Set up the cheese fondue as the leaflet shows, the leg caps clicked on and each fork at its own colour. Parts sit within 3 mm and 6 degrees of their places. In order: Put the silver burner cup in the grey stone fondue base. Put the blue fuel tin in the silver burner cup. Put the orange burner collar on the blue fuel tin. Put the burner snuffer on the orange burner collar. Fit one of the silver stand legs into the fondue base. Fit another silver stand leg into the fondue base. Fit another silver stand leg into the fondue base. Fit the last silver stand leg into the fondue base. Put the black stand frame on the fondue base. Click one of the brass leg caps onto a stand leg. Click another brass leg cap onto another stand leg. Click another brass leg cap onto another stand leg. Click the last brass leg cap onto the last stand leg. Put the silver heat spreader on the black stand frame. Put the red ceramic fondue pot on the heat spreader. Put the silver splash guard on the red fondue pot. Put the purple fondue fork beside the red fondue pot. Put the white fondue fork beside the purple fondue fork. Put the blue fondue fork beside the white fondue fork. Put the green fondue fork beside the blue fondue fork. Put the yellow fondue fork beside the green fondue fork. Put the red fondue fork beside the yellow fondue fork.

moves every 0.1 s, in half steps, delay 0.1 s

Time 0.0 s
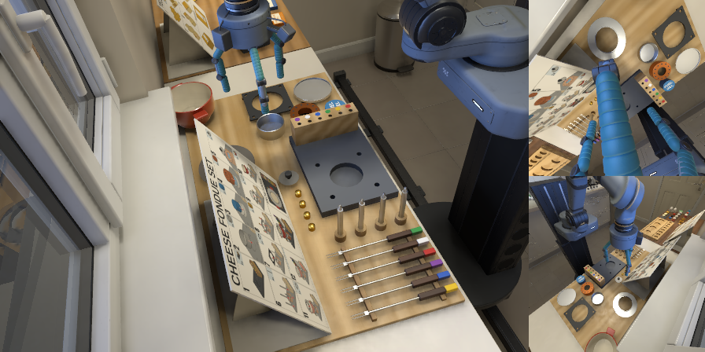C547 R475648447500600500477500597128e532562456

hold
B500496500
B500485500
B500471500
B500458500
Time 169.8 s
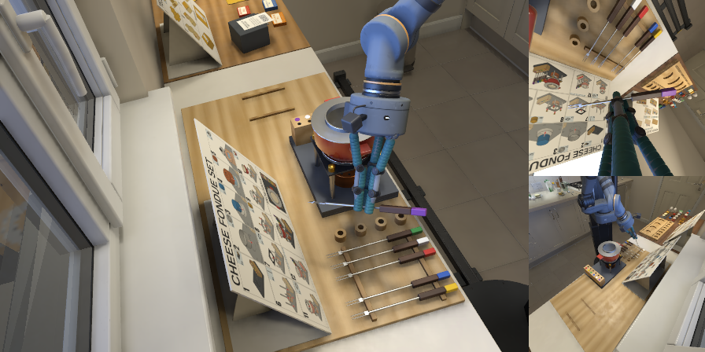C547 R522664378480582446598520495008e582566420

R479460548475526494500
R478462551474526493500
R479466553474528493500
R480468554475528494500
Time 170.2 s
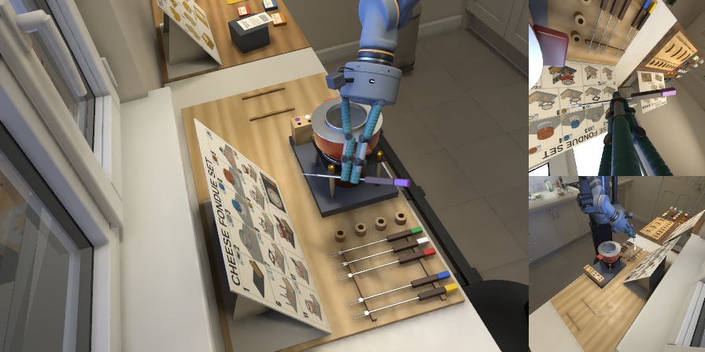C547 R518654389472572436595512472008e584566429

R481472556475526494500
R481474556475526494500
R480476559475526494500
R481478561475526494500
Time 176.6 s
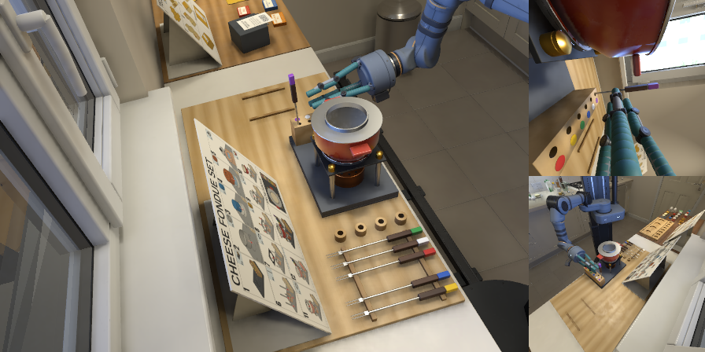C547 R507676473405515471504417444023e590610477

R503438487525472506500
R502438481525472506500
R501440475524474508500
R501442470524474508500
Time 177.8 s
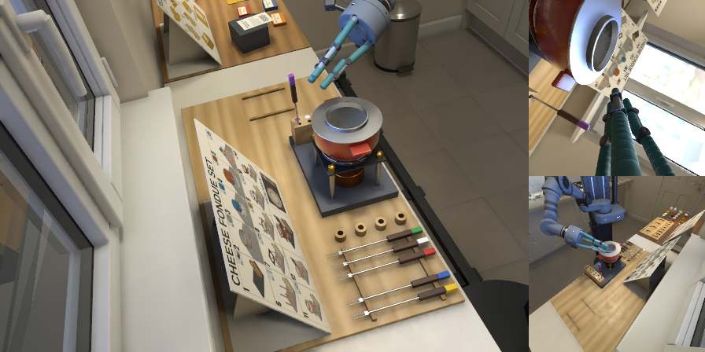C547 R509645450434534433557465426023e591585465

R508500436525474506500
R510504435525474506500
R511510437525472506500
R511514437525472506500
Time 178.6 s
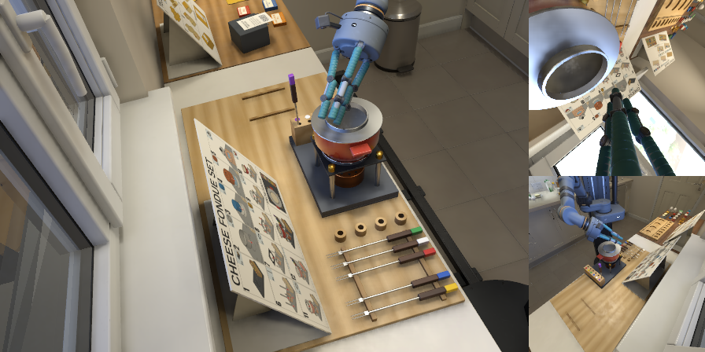C547 R513648421458556428585497448023e587576449

R511528441525472506500e489486459
R513532445525474506500e491488460
R514534446525474506500
R515534448525474506500
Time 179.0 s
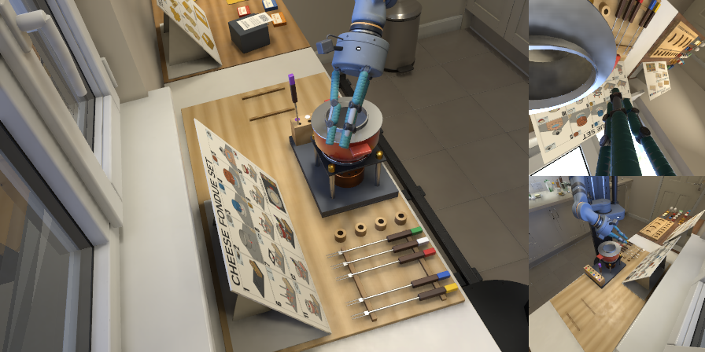C547 R516655408470568433594510467023e585573440

R515536448525474506500
R513540449526472507500
R515542453526474507500
R515542454525474506500
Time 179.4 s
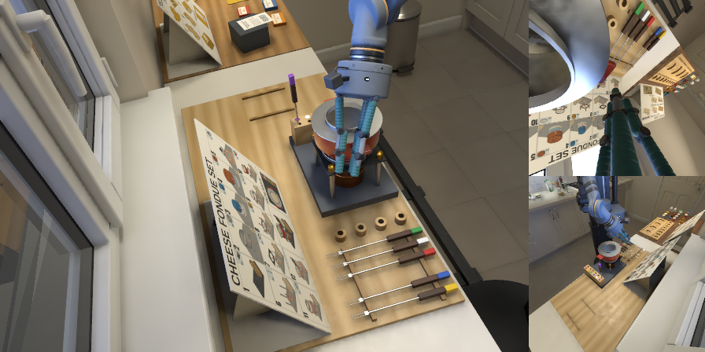C547 R519663397479579442598519490023e582572431

R515544459525474506500
R515548459525474506500
R517548463526474507500
R521550465526474507500
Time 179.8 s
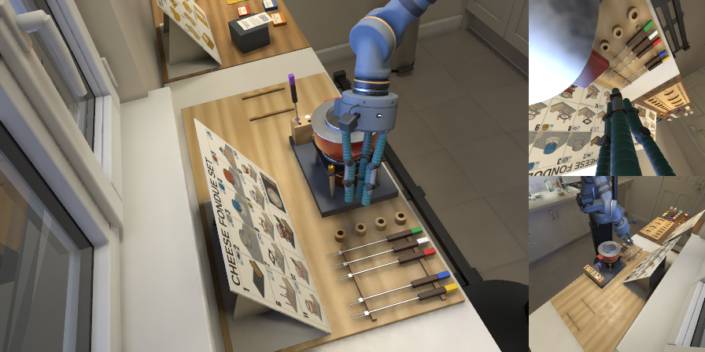C547 R522673387485588455596523513023e579572422

R521552470526474507500
R520554472528474506500
R520556477527474505500
R522556482525474506500
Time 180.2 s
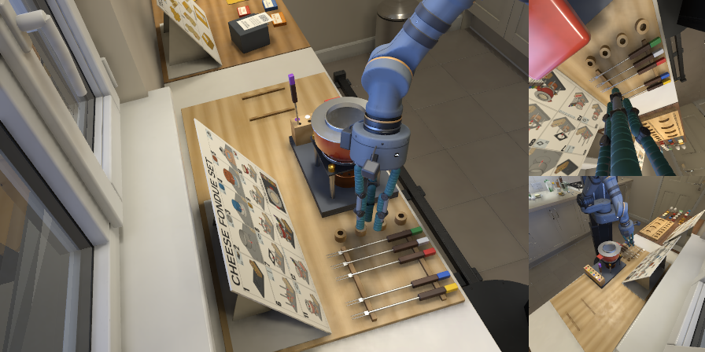C547 R527685380488595471590523537023e575573411

R523554489525474506500e490520453
R522550494526474507500e490520452
R517540498526474507500
R513530500523476506500
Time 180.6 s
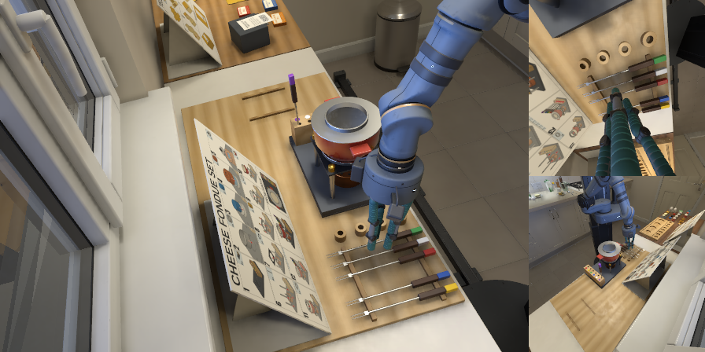C547 R531697378488598487580517558023e572577401

R508520503513486505500
R506512504505496502500
R504506503
hold
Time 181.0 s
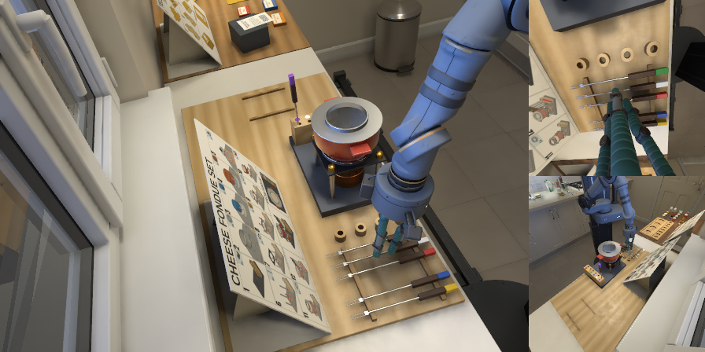C547 R534702378486599497572512568023e571579395

hold
hold
hold
R500506500
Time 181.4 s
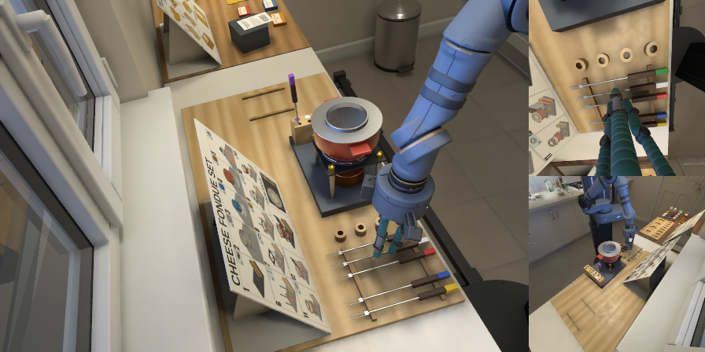C547 R534702378486599497572512568023e571579395

R500516500
R501526502
R501532502
R500528500
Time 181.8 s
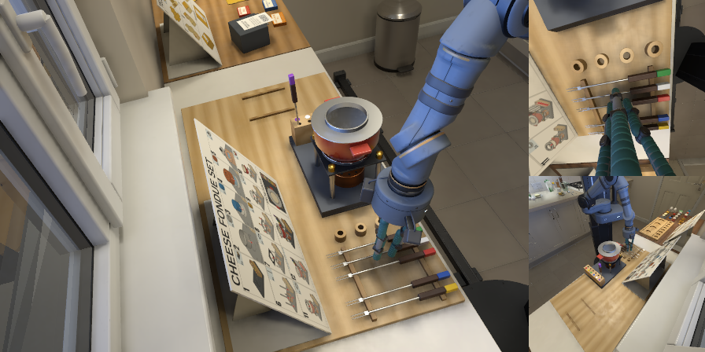C547 R534705378486599497572512568023e570582394

R500520500
hold
R500502500
hold
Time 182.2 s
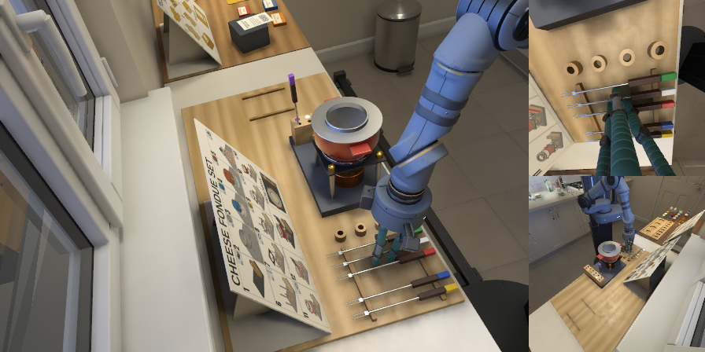C547 R534710378486599497572512568023e568585393

hold
R500500500500500500477
hold
hold
hold
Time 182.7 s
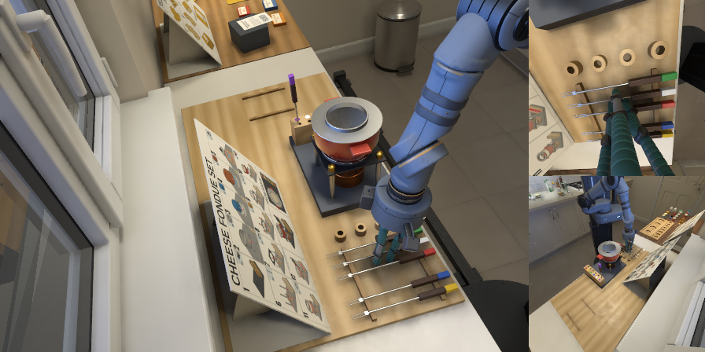C547 R534710378486599497572512568014e568585393

hold
hold
hold
hold
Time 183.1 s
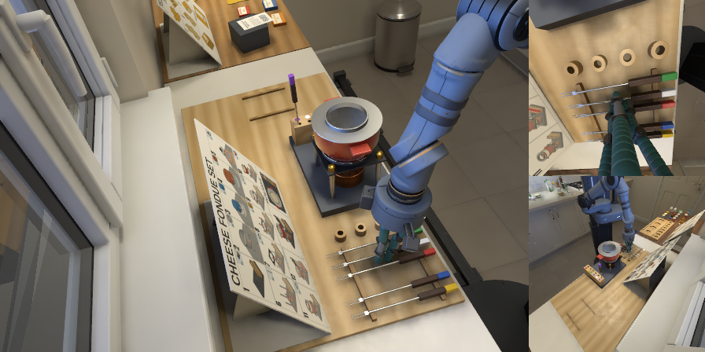C547 R534710378486599497572512568009e568585393

hold
hold
R497488499
R493474499497502499500
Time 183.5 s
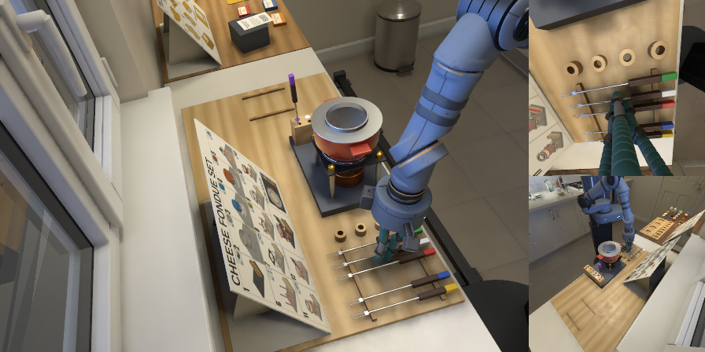C547 R534710378486599497572512568008e568585393

R489458501489512496500
R487446500481520494500
R486438503477524494500
R486436503474526493500
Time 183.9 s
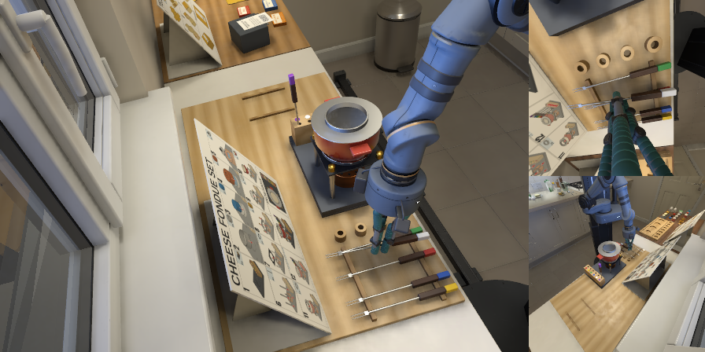C547 R531700378488599489579516559008e569578398

R485434505472528494500
R484436508472528494500
R485438514474526493500
R486438516474526493500
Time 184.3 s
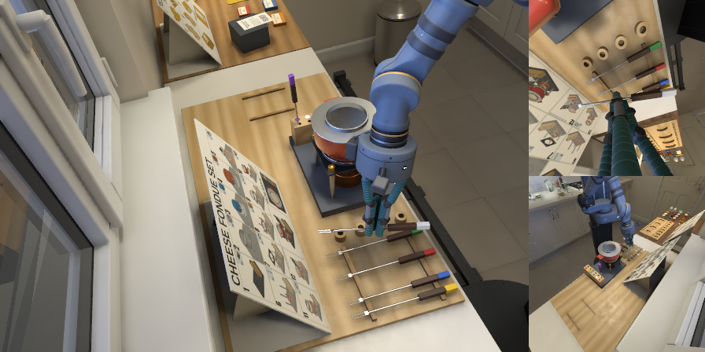C547 R528685379488595472590522537008e574572409

R487438520472526494500
R487440524474526493500
R486442527475526494500
R487444529475526494500
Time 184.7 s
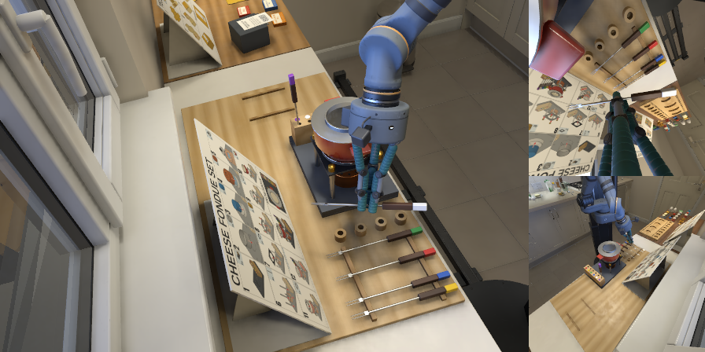C547 R525671384485589456596523514008e580569419

R487444533474526493500e524500539
R489448537474526493500
R488450539474526493500
R489450541475526494500
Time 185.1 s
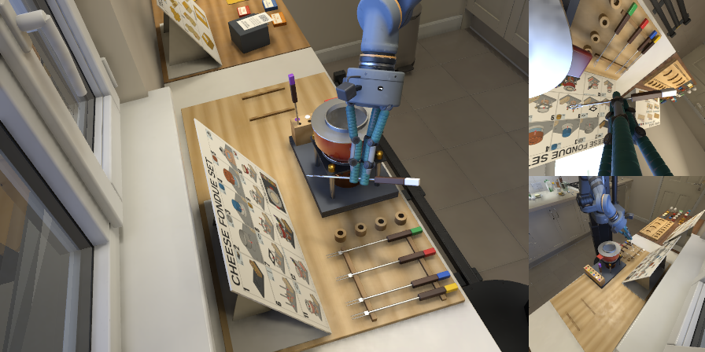C547 R522659392479580443598519490008e585568427

R490454543475526494500
R490456547475528494500
R489458550474526493500
R490460552474526493500
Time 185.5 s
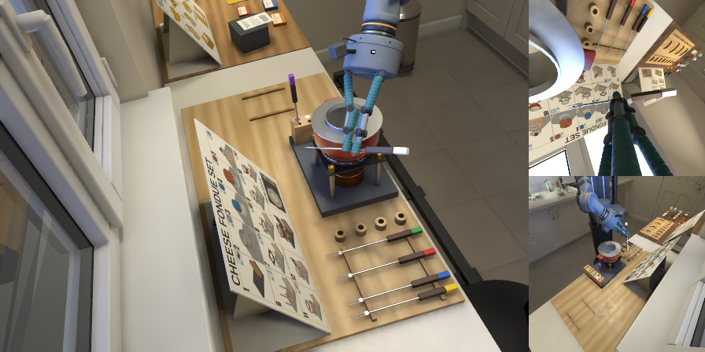C547 R520649402469569434594510467008e590567434

R491466554475526494500
R492468555475526494500
R490468556475526494500
R491472558475526494500
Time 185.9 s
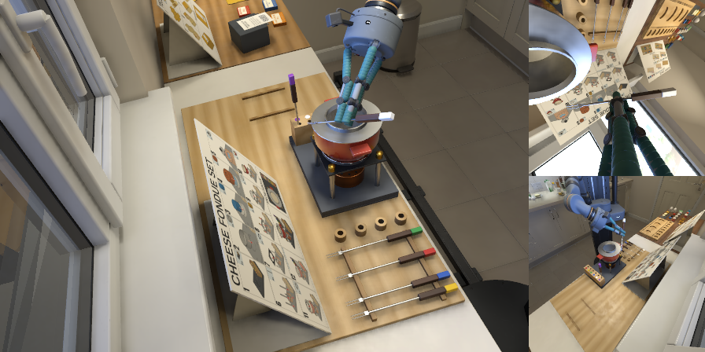C547 R518641414459557429586498448008e592568442

R492476560472526494500
R491478563472528494500
R490482565475528494500
R491484563477526494500
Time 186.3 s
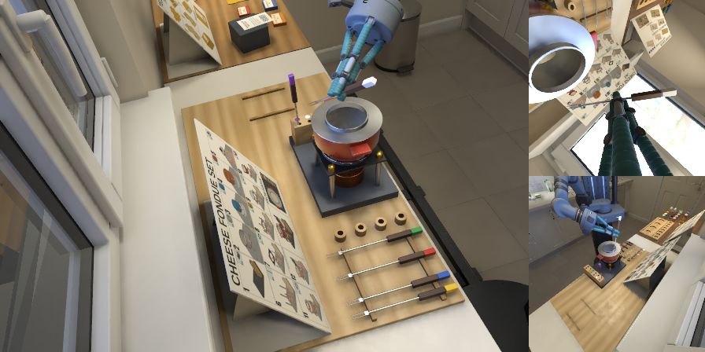C547 R516636427447545428573482434008e595571450

R492490564475526494500e512522534
R490494565475528494500e515522531
R491498567475528494500
R490502565475528494500
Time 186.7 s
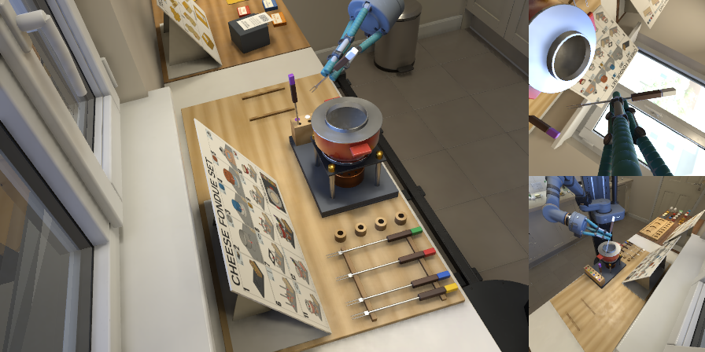C547 R514633442435535433558465426008e597575457

R487510564475526494500
R487516564475526494500
R488522562477528494500
R488528557477528494500
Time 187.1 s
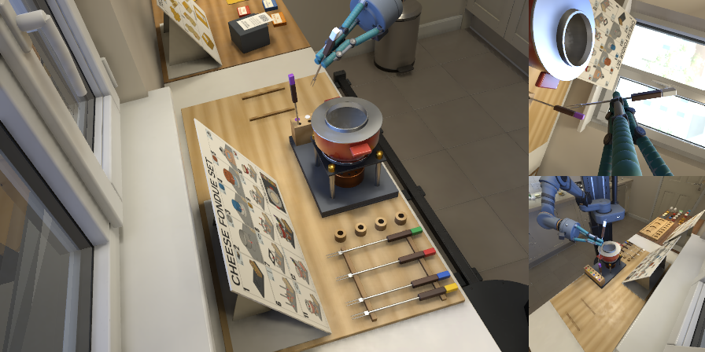C547 R512636456423525441541448425008e598580464

R485536552474528493500
R483544546474528493500
R481552538477528494500
R481554529477528494500
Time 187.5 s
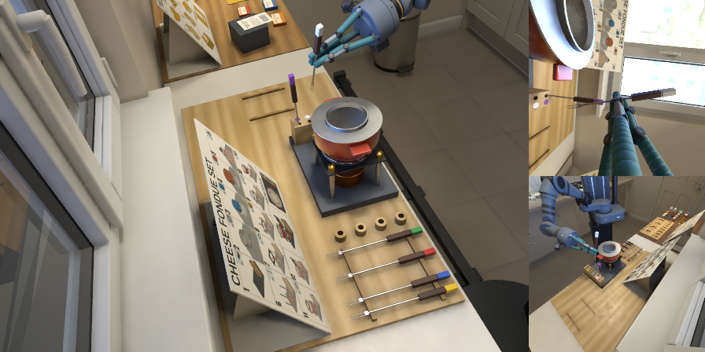C547 R508644467413519454523432430008e597586470

R484554521476528492500e486532507
R485552514476526492500e488530499
R488542508477526494500e486516494
R490534503479526493500
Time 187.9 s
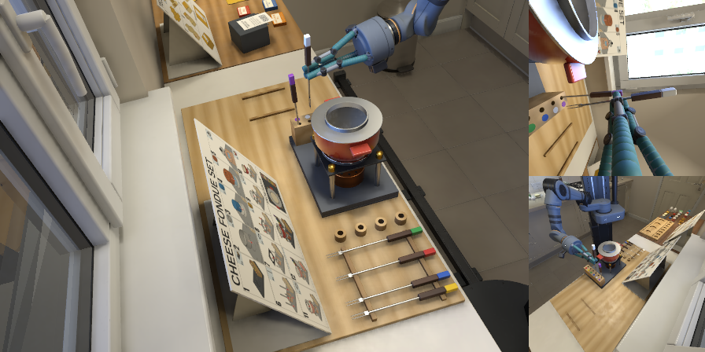C547 R505656472406516468506419441008e594594472

R493524499487516495500
R495514498
hold
R500500500
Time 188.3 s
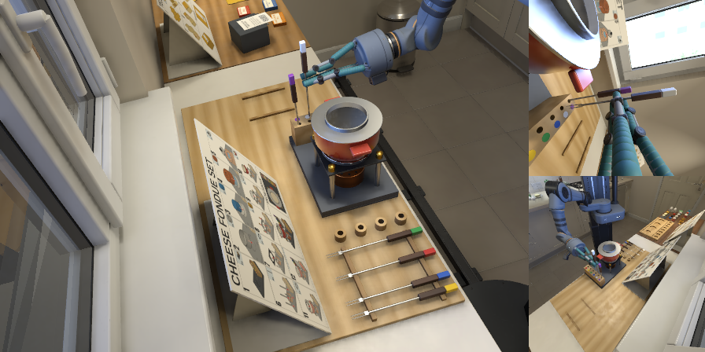C547 R503660472404516477499415448007e591596471

hold
hold
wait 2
R500506500
R499514498
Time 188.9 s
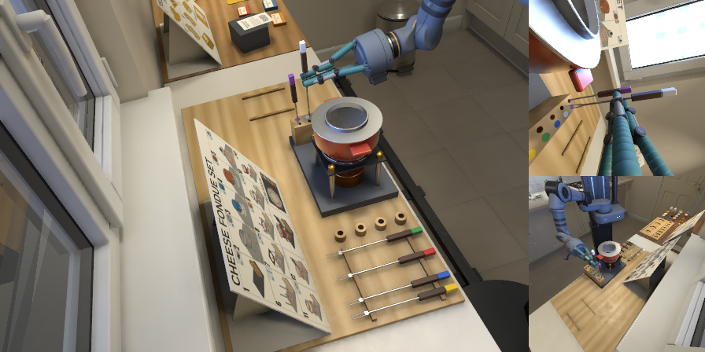C547 R503660472404516476499415448007e590596471

R499520498
R500524500
R501530502
R500538500
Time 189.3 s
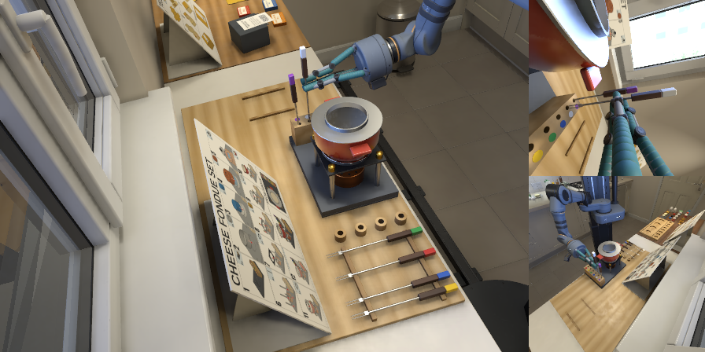C547 R503664472404516476499415448007e589599472

R500542500
R500544500
R500542500
R500536500
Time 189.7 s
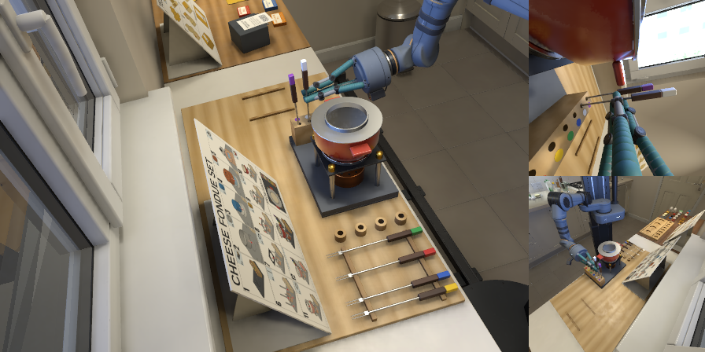C547 R503673472404515476499415448008e587607474

R500526500
R499516498
hold
R500502500
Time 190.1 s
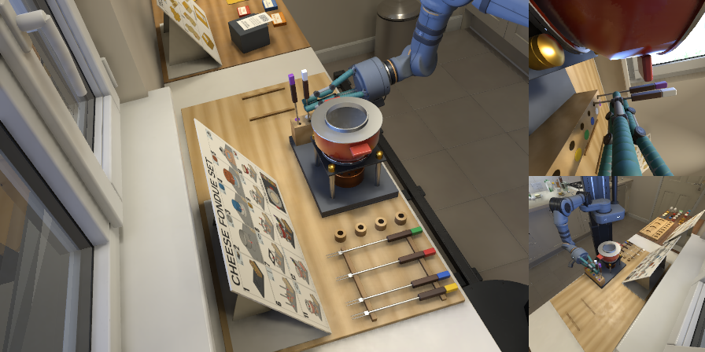C547 R503680472404515476499415448007e586613475

hold
hold
R500502500500500500515
hold
R500500500
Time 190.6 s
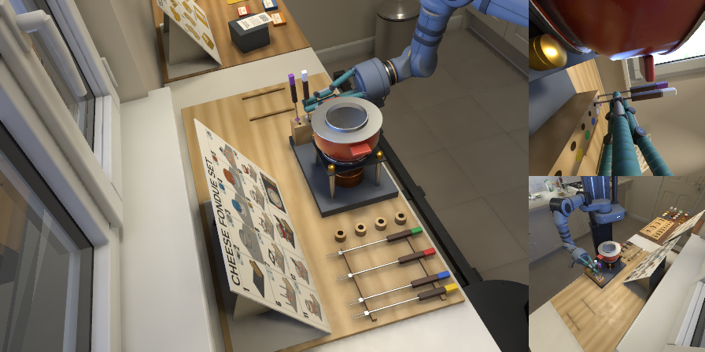C547 R503680472404515476499415448010e586613475

hold
hold
hold
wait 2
R512498505
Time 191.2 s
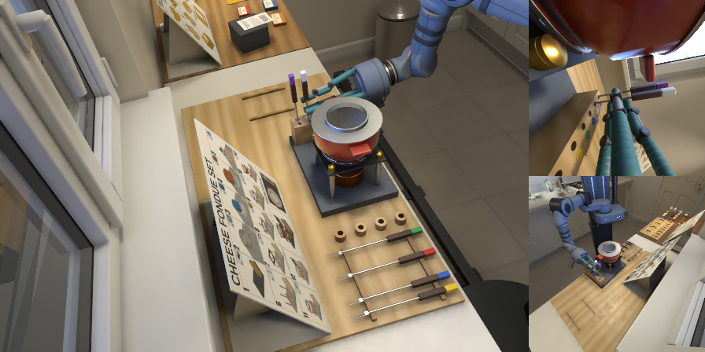C547 R503680472404515476499415448023e586613475

R528496511
R545492514
R551488513500498500500
R535480507510488502500e537490511
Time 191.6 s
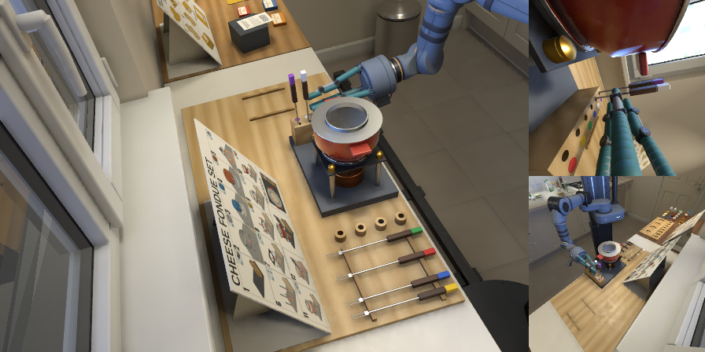C547 R507679473404516477499415448023e590611477

R513472500521478505500e525490506
R501456493523472506500e515474499
R501440488525472506500
R505432482526474507500
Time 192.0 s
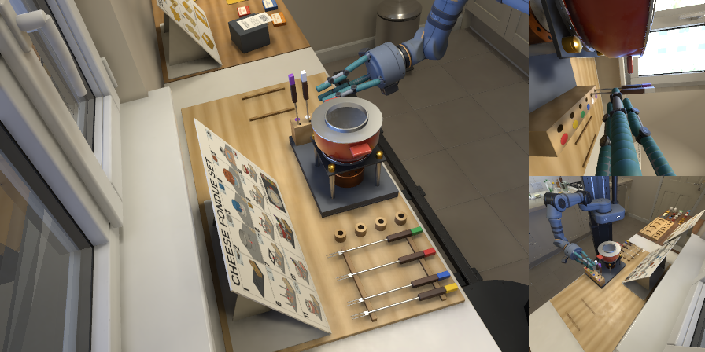C547 R513672474408516466509422438023e596608478

R506432475526474507500
R506436466526472507500
R507442459523472506500
R509448451523472506500
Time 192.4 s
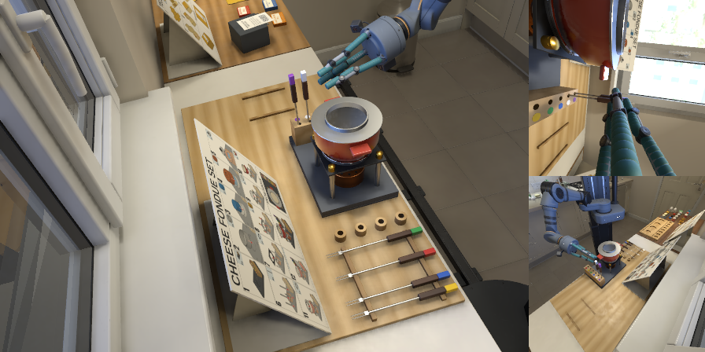C547 R514658469415521452526437427023e598596475

R513452445524472508500
R514462437524472508500
R513470436523472506500
R514478433523472506500
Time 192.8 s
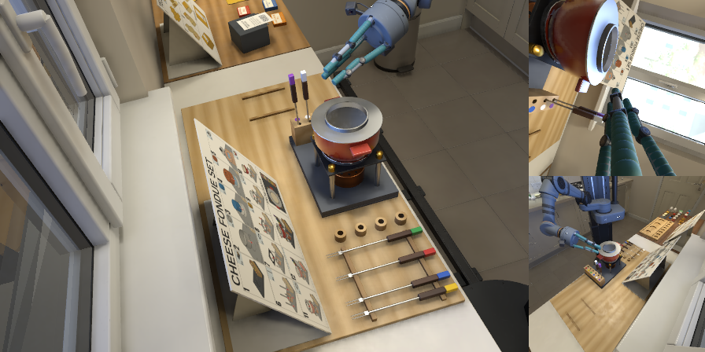C547 R517647457425527440544453424023e599586469

R515484430523472506500
R515492430525474506500
R514496429526474507500
R516500428523472506500
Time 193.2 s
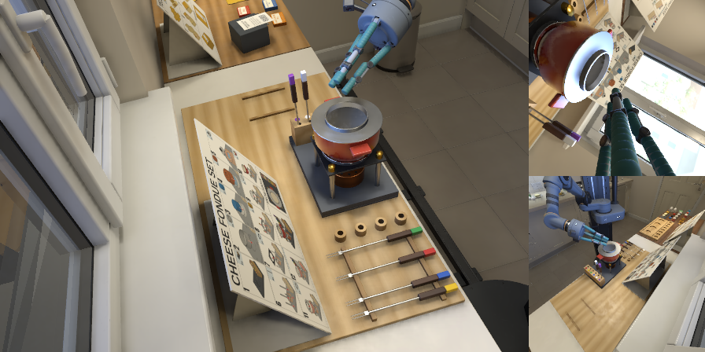C547 R520644442437537432561469427023e598578461

R517506429523472506500
R517510429525472506500
R517512429525472506500
R515516430525472506500
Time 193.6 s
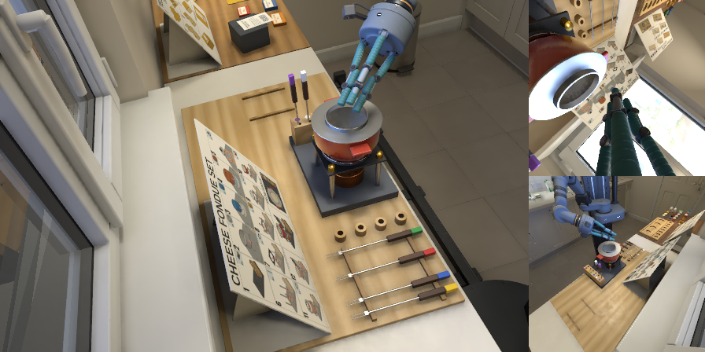C547 R524645426449547428576486437023e597572452

R516520432525472506500
R516520432525474506500
R516522432525474506500
R515526435525474506500
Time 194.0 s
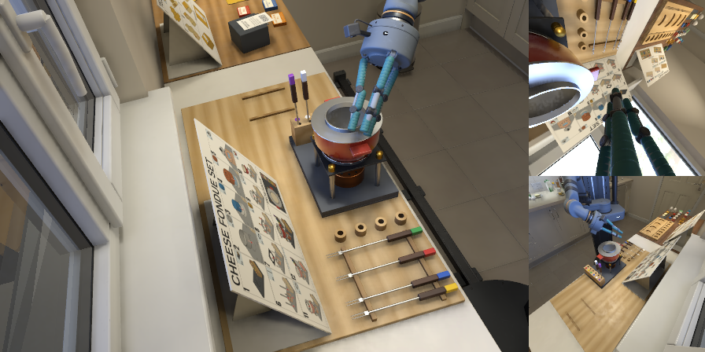C547 R527649410461559430588501452023e596568442

R514528437525472506500
R514530437525472506500
R514532437525474506500
R514534437525474506500
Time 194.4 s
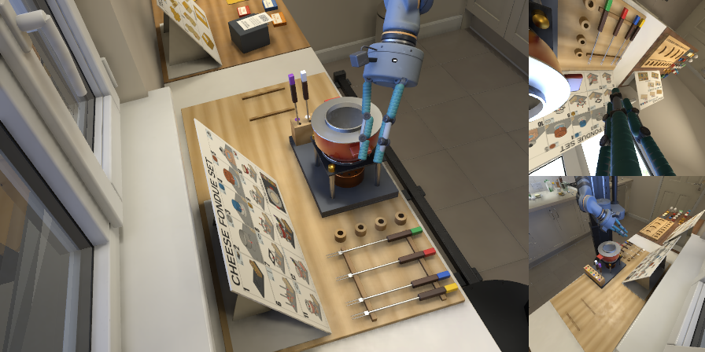C547 R530655396472571435595512473023e593565433

R515536439526474507500e492498457
R514538442526474507500e489502454
R515540444525474506500e482500455
R513542445525474506500e479504452
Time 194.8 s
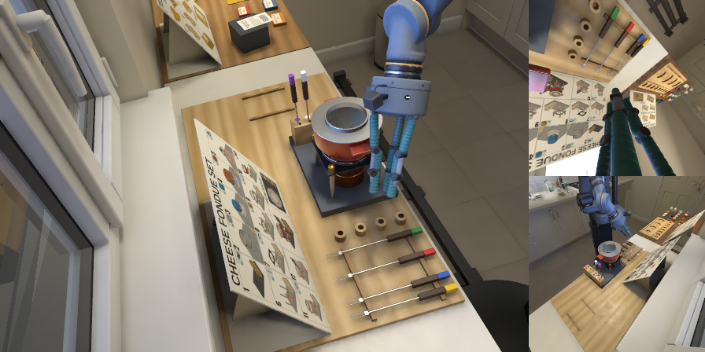C547 R533663383481582446598520495023e591564423

R511546446526474507500
R510546448526474507500
R511548450525474506500
R509552455525474506500
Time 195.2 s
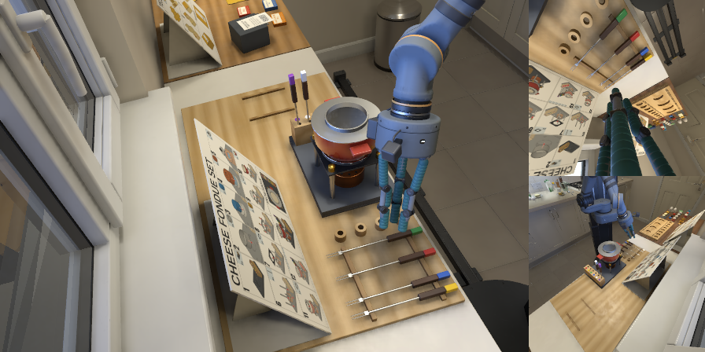C547 R536673371486590459595523519023e585565412

R510556457526474507500
R510558462526474507500
R508560467525474506500
R503560474525474506500
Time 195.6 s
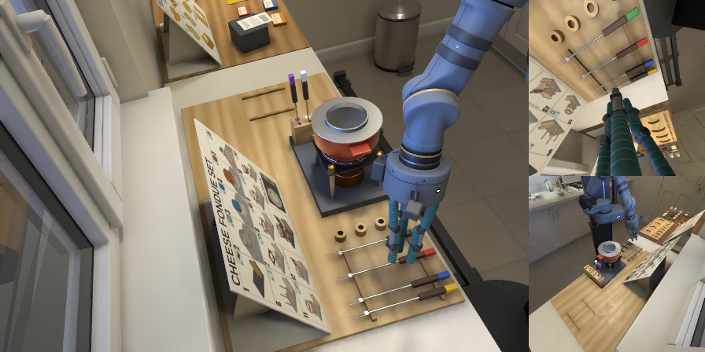C547 R538686361489596475588521543023e577568398

R505556482526474507500
R504546489524474508500
R502536495521476507500
R500524500515486504500
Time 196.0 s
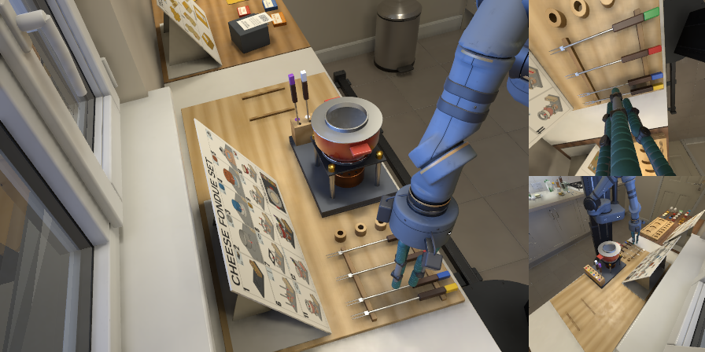C547 R539698357488599491576515563023e569574383

R499514503
R499508503501500502500
hold
hold
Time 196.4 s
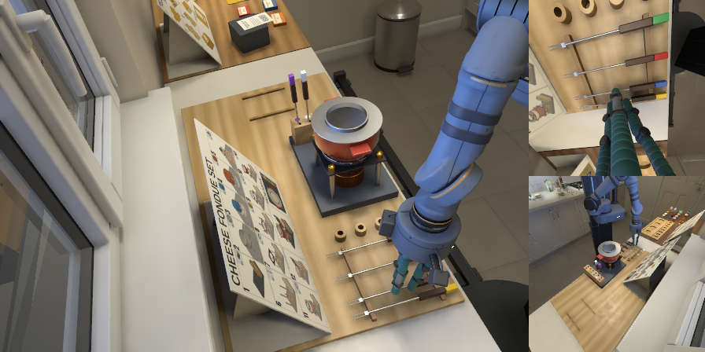C547 R539702357487599497572512569023e569577379

hold
hold
R501506502
R501516502
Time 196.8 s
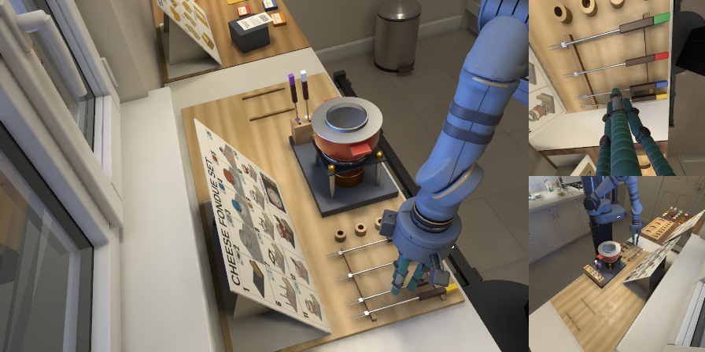C547 R539702357486599497572512569023e569577379

R501526502
R500532500
R500528500
R501520502
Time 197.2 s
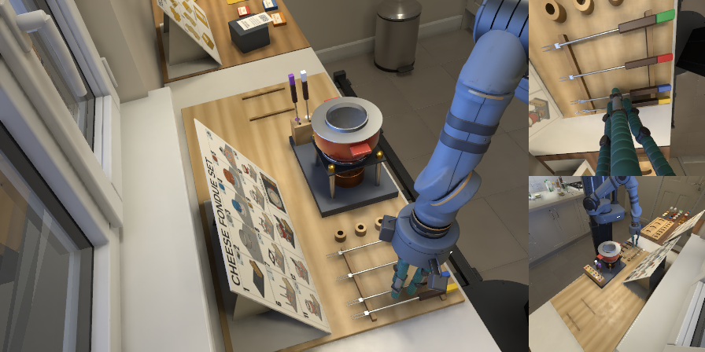C547 R539707357486599497572512569023e568581377

R500510500
hold
hold
hold
